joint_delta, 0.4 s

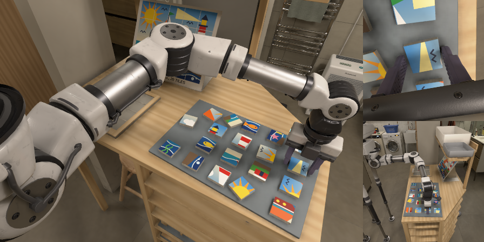R joints -2 96 102 84 83 78 -79, 693 -365 25, 0 0 -100, -3 -100 0, 54. Torso joints 629. Base. Camera 222 -266 539, 62 36 -69, 50 -87 -1

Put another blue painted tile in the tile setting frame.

R500500500500500500500490
